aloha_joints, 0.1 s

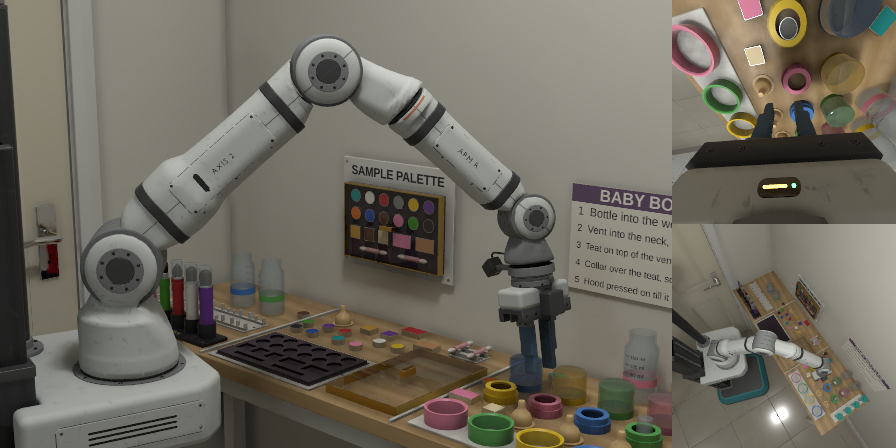R joints 25 42 90 -11 43 -115, 608 -284 90, 4 -16 -99, 99 15 1, 29. Torso joints 527. Base. Camera -371 -1378 613, 48 85 -21, 87 -50 0
[0.430, 0.727, 1.579, -0.199, 0.743, -2.013, 0.26, 0.527, 0.000, 0.000, 0.000]

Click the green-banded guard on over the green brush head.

[0.491, 0.856, 1.363, -0.195, 0.804, -2.150, 0.26, 0.527, 0.000, 0.000, 0.000]
